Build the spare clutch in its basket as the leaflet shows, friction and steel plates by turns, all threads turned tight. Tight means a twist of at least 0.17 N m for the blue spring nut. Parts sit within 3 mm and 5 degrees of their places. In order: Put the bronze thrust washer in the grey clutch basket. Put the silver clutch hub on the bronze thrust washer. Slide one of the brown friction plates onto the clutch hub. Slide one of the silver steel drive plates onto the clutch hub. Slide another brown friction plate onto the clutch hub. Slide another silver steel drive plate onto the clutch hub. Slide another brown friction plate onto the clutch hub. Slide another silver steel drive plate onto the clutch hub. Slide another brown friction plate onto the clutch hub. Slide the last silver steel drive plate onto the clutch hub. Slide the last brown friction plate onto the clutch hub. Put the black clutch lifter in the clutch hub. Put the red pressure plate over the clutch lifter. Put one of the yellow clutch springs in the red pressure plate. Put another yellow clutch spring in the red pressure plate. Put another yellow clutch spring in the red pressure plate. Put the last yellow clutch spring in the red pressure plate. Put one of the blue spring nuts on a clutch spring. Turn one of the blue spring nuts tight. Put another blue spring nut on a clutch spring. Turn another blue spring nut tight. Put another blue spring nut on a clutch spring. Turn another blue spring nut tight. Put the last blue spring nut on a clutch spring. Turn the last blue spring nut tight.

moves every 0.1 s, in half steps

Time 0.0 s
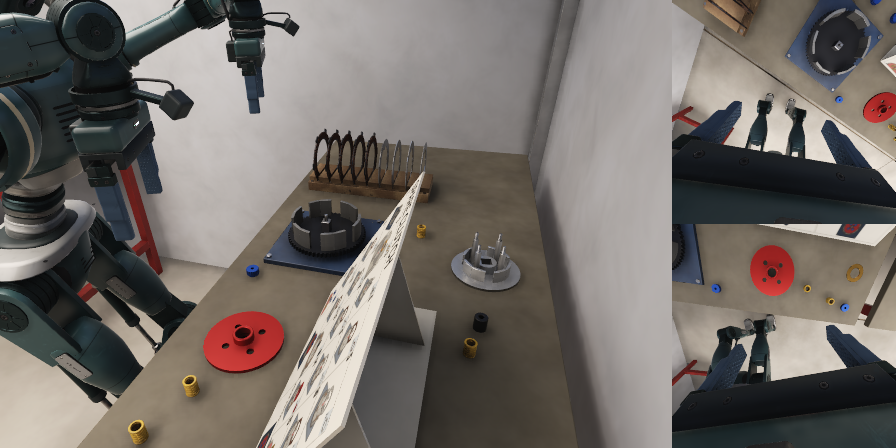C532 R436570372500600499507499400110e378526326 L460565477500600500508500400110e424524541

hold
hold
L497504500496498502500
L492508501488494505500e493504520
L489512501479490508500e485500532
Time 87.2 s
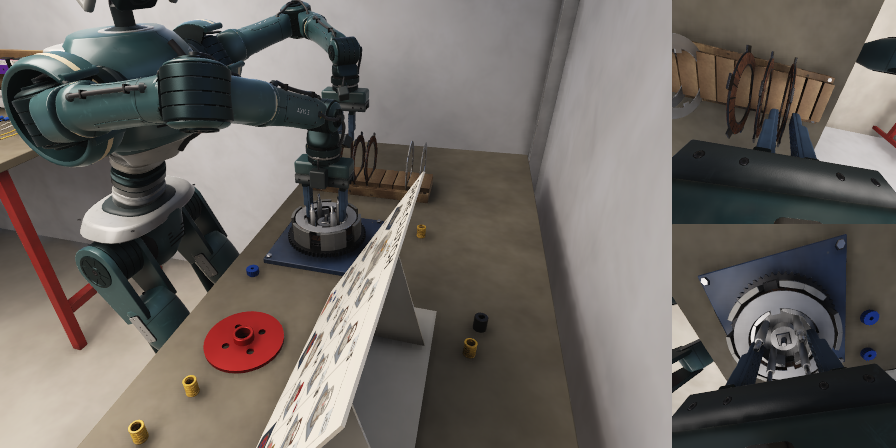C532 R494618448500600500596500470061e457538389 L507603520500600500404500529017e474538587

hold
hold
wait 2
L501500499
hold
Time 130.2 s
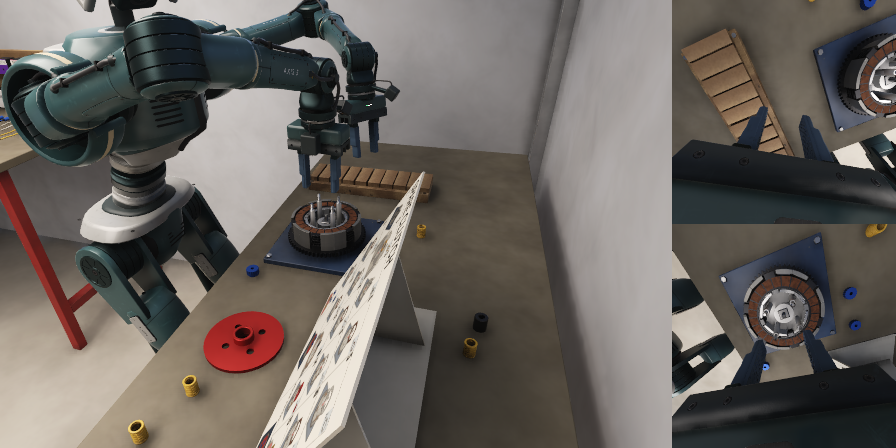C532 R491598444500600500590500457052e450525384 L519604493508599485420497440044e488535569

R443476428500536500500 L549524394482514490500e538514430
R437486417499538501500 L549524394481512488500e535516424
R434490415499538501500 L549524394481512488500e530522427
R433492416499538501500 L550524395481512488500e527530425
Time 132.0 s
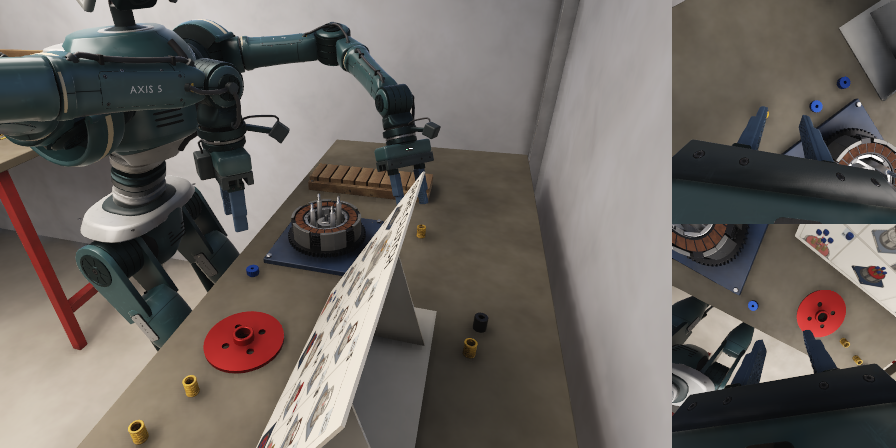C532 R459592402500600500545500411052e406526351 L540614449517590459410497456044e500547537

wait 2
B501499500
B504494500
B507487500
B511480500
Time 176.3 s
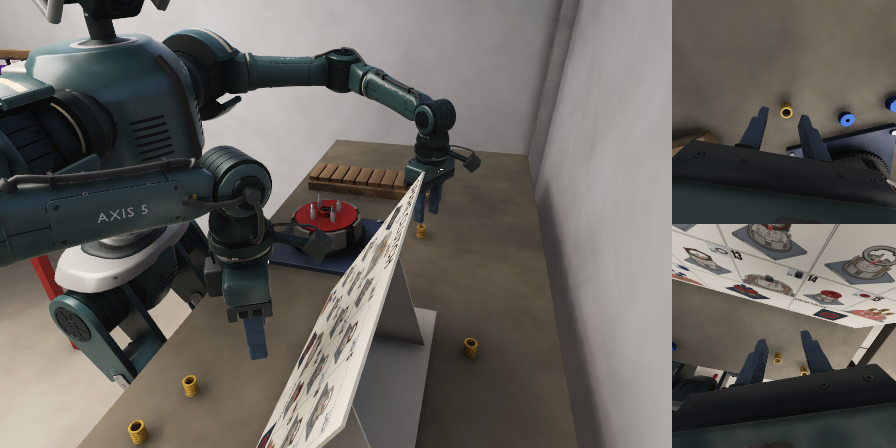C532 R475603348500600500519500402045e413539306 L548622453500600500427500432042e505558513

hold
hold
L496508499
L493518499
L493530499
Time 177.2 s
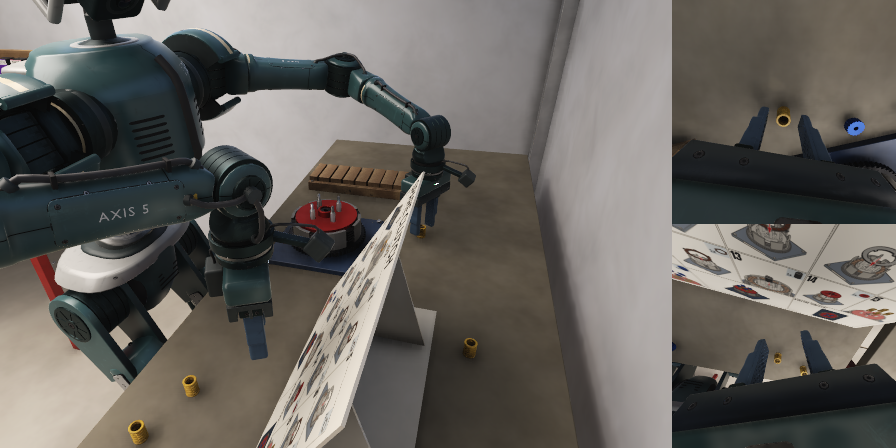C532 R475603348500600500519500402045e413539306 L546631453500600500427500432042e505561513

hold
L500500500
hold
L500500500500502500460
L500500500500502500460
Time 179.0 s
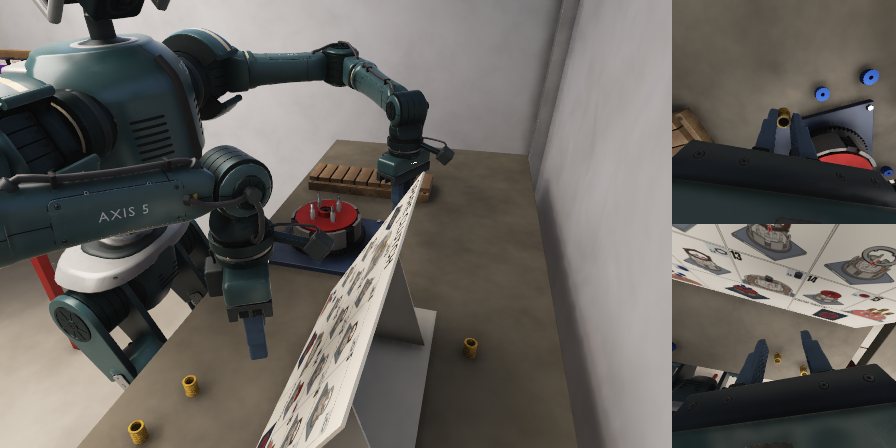C532 R475603348500600500518500402045e413539306 L531616449501600500427500432018e503555518

L402452478
L402452478
L405452477
L409456479
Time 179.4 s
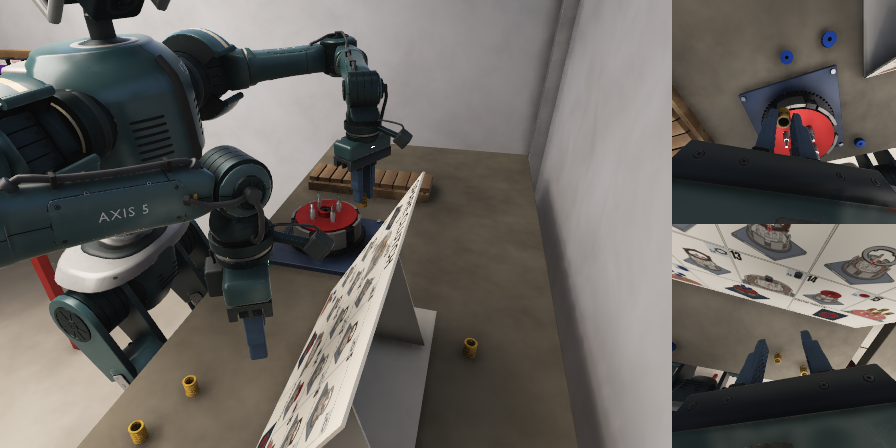C532 R475603348500600500518500402045e413539306 L511605444501600499427500432018e503550519

L424470481
L444484485
L470496492
L487504497
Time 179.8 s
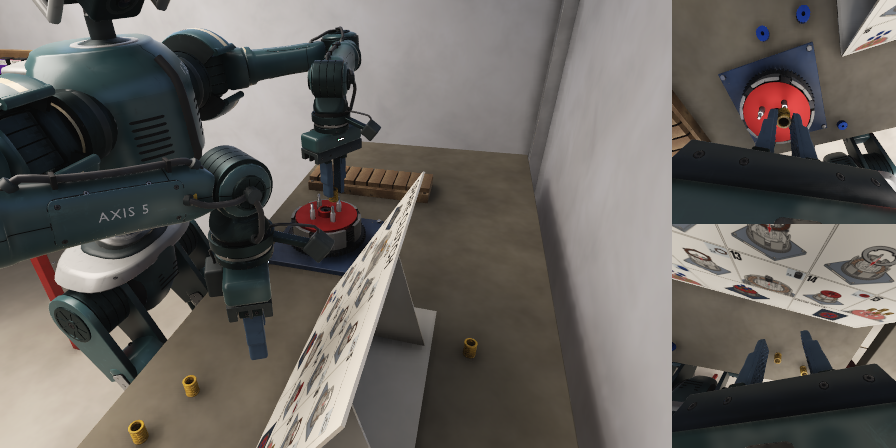C532 R475603348500600500519500402045e413539306 L498601441501600500427500432018e504548516

L496506499
hold
hold
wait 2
L501504501
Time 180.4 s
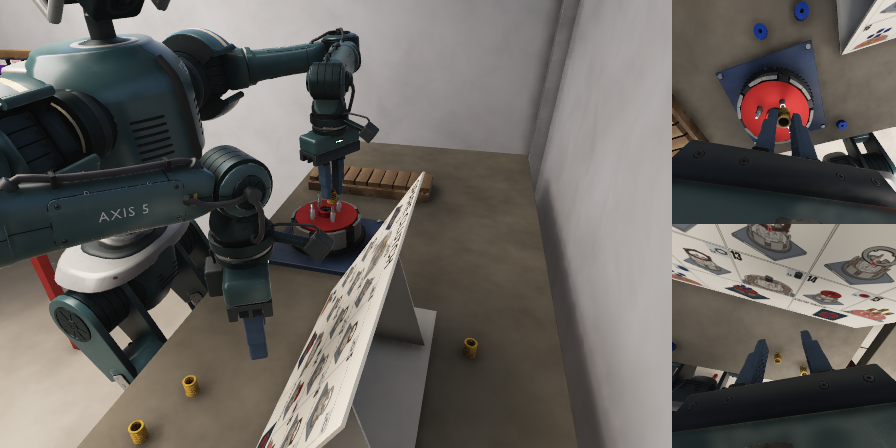C532 R475603348500600500519500402045e413539306 L498601441500600500427500432018e504548516

L501508501
L500510500
L500512500499500499500
L500512500
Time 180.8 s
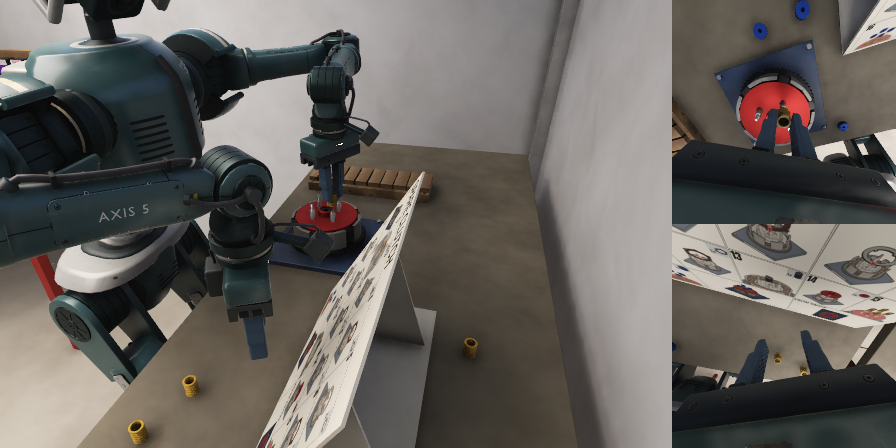C532 R475603348500600500519500402045e413539306 L498604441500600499427500432018e504549516

L499510501
L499510501
L500512500
L501512499
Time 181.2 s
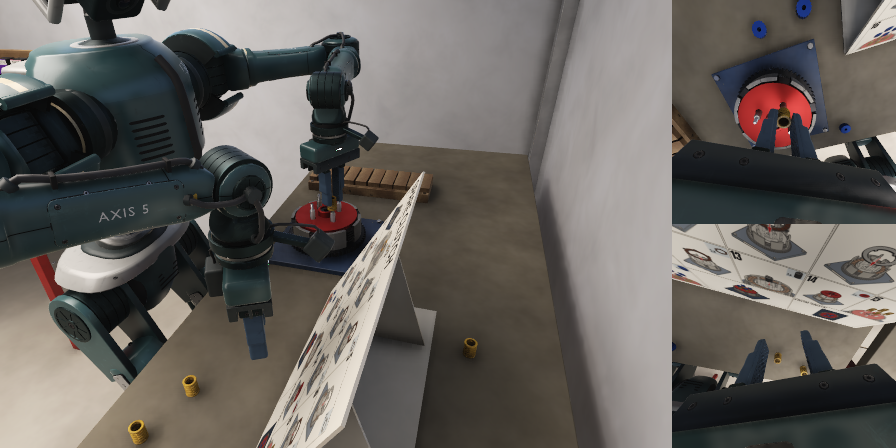C532 R475603348500600500518500402045e413539306 L498606441501600499427500432018e504550516

L500510500
L500510500
L500510500e500496497
L500512500
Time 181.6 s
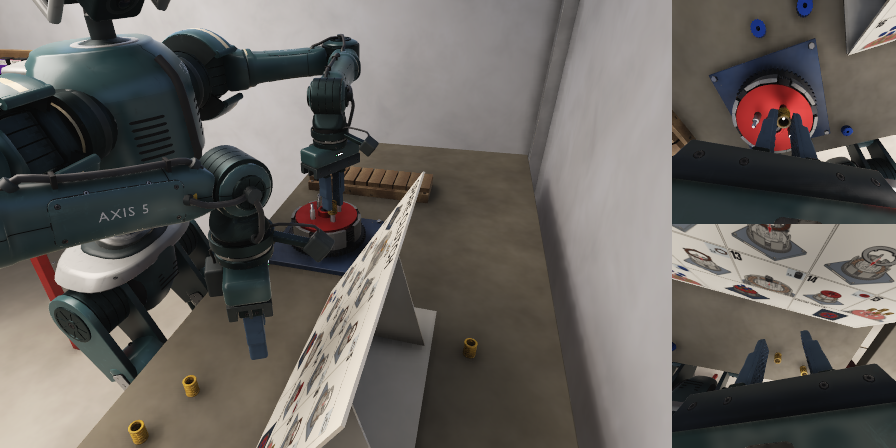C532 R475603348500600500518500402045e413539306 L498608441501600499427500432018e504551516

L500510500
L500510500
L500510500
L500512500
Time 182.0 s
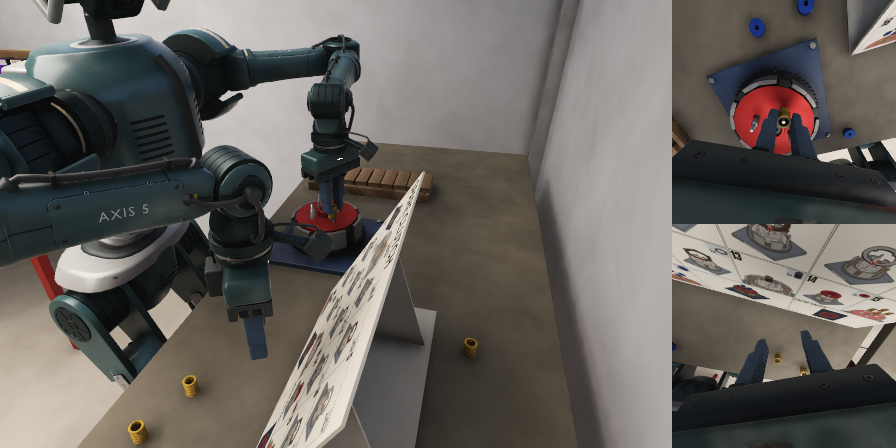C532 R475603348500600500519500402045e413539306 L498611441501600499427500432018e504552516

L500512500
L500510500
L500506500
hold
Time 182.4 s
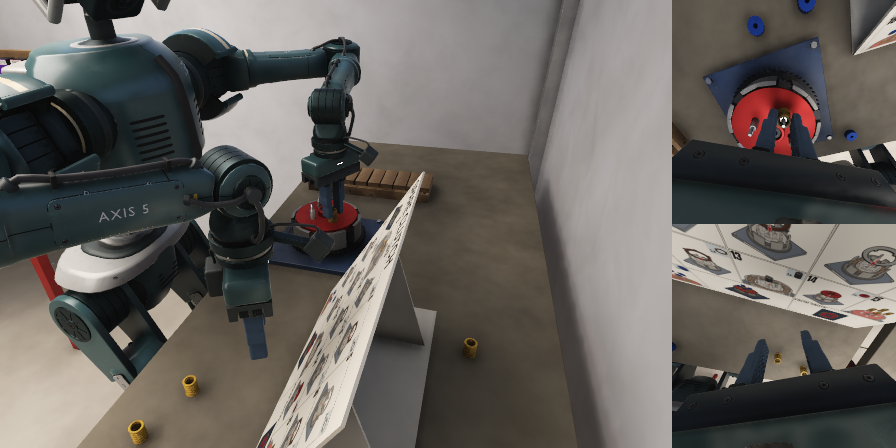C532 R475603348500600500519500402045e413539306 L498613441501600499427500432018e504553516

hold
L500500500500500500524
hold
hold
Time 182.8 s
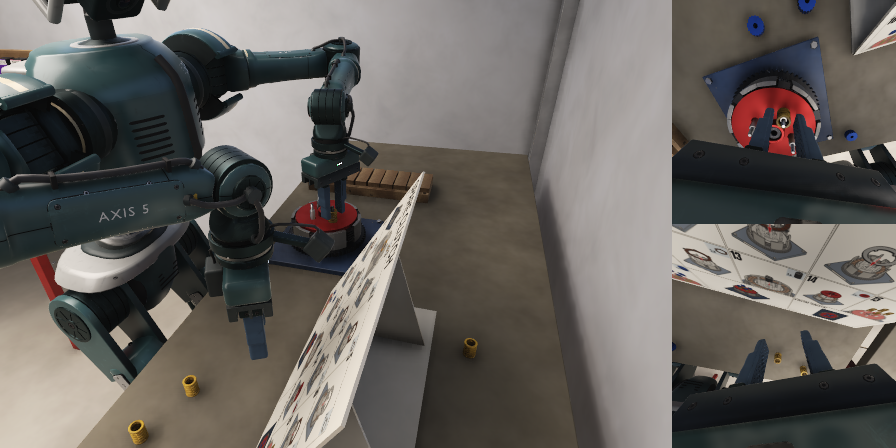C532 R475603348500600500519500402045e413539306 L498613441501600499427500432033e504553516

hold
hold
hold
L500498500
L500490500
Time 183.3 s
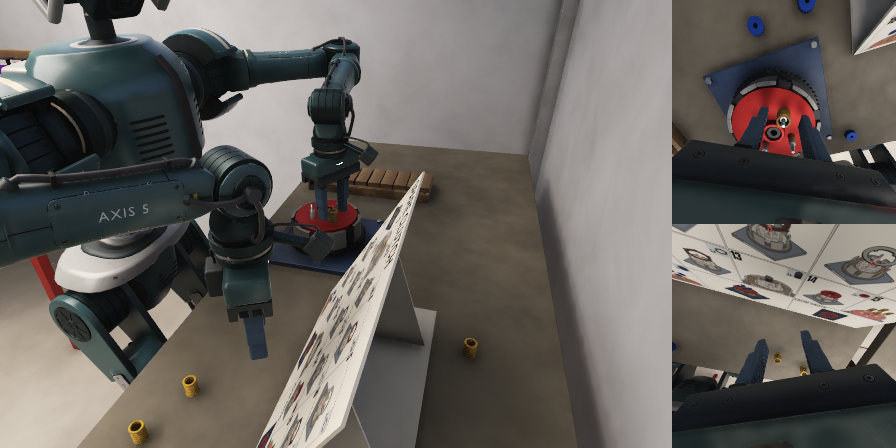C532 R475603348500600500519500402045e413539306 L498612441501600499427500432042e504553516

L501478499
L511468488494504498500
L524466476487512494500
L545480455475520489500
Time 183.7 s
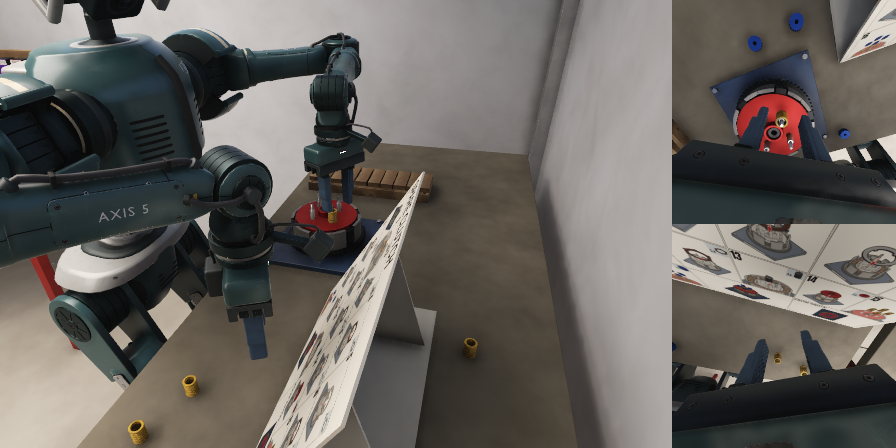C532 R475603348500600500519500402045e413539306 L502606437504600492423498437042e504551516

L566496435464528484500
L576510423455532481500
L581514417452536479500e495536512
L583516413450538477500e497538500
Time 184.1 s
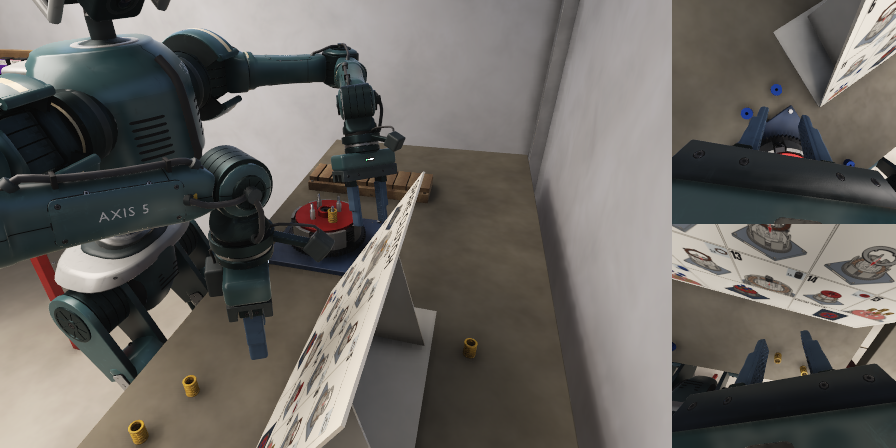C532 R475603348500600500519500402045e413539306 L518608421511591459409493459042e503556518

L583516413450538477500
L581516414450534477500
L578514415453532480500
L573518415465524485500
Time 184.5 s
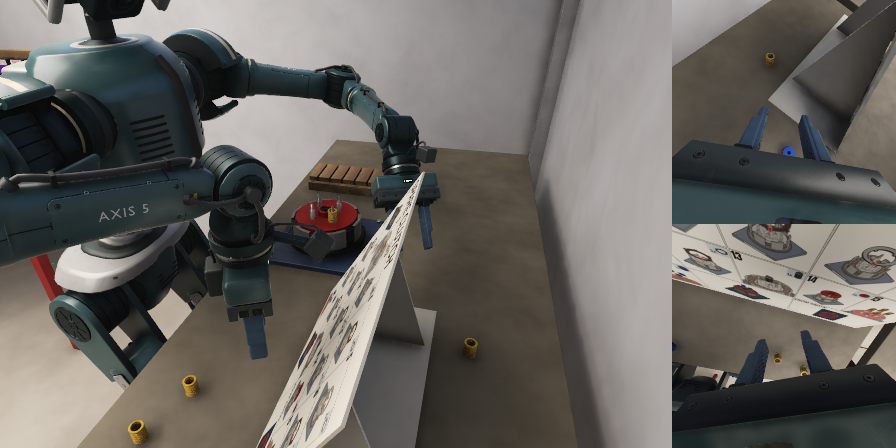C532 R475603348500600500519500402045e413539306 L535611403509570429401497485042e503567513

L565522411475516489500
L557526406
L548530404496502496500e506518388
L543530407
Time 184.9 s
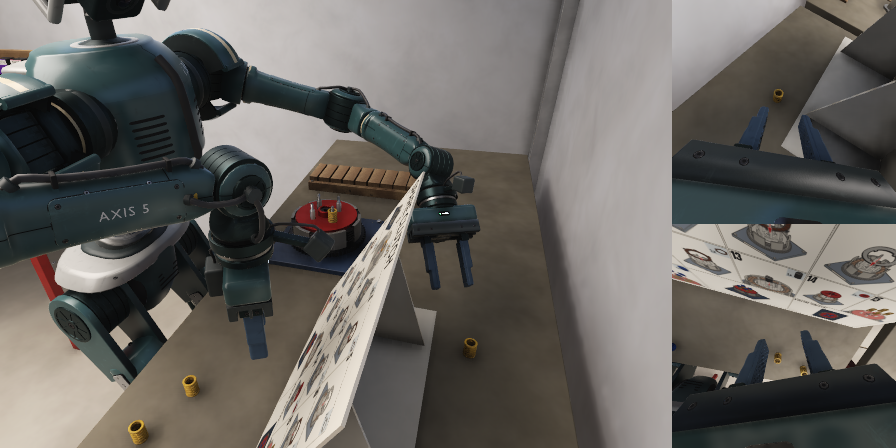C532 R475603348500600500518500402045e413539306 L547617383507564423400501491042e505575492

L539528414
L527522436
L515514459
L506508481
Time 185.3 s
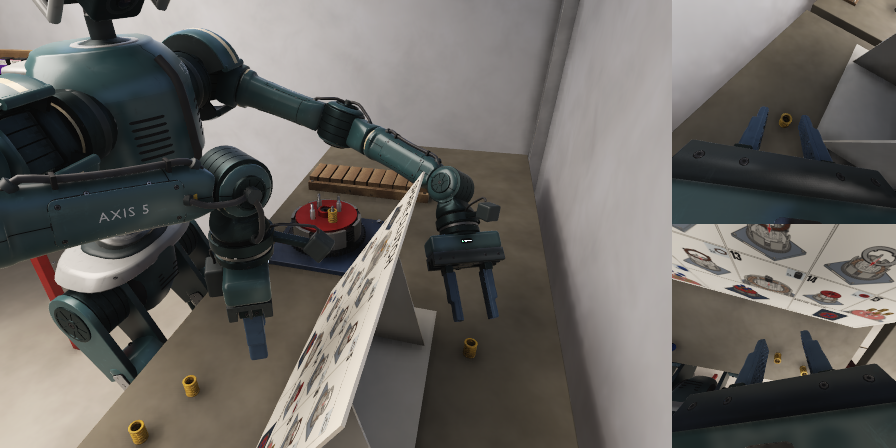C532 R475603348500600500519500402045e413539306 L553621371508564423400501491042e503577473

hold
hold
hold
L498506493
L495512488
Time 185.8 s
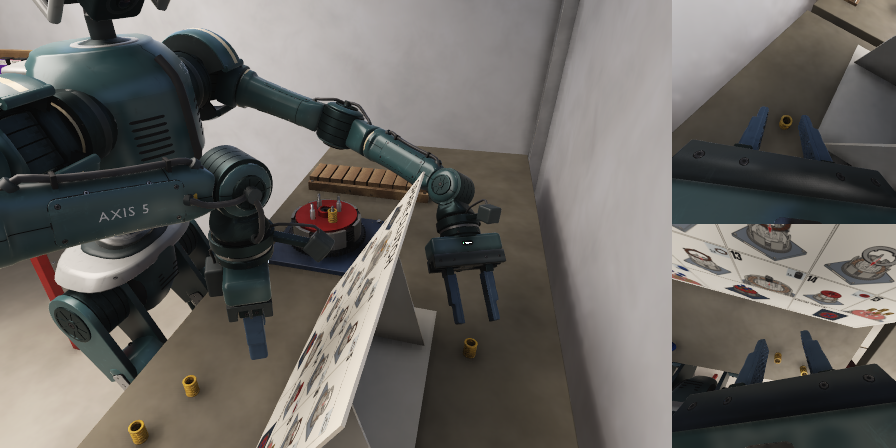C532 R475603348500600500519500402045e413539306 L553621371508564423400501491042e502577471

L492522482500500503500
L490528481
L493534486
L498534496
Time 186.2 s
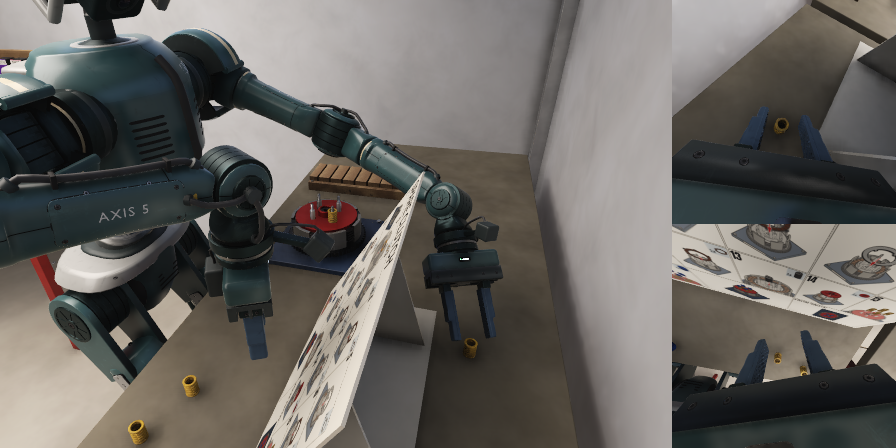C532 R475603348500600500518500402045e413539306 L551627367507564424400500491042e500579466

L500528500
L500518500
L500510500
hold
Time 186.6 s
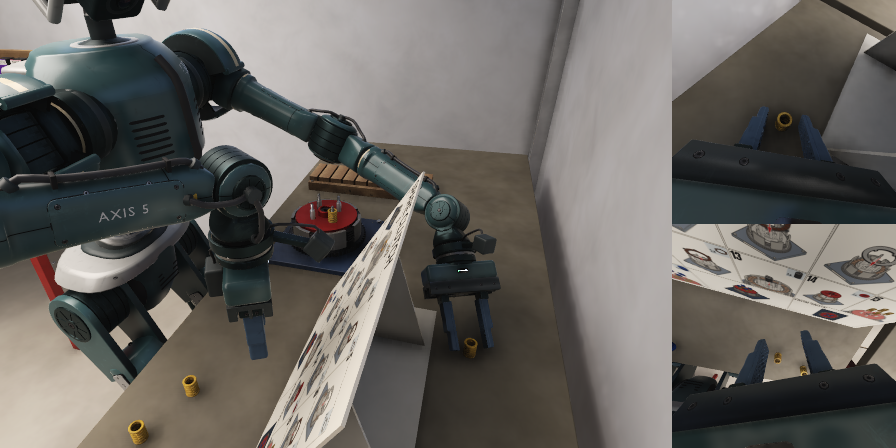C532 R475603348500600500518500402045e413539306 L551631367507564424400500491042e498581464

hold
L500500500500498500460
L500500500500498500460
L500500500500500500463
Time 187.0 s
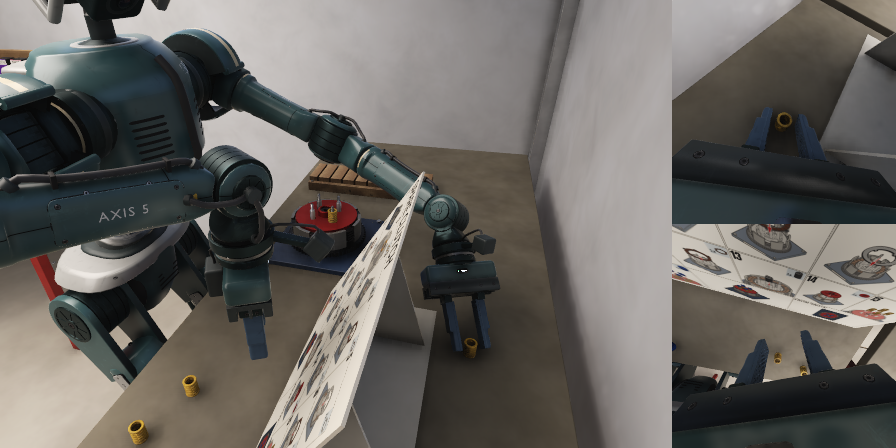C532 R475603348500600500519500402045e413539306 L551631367508564424401500490028e498581464

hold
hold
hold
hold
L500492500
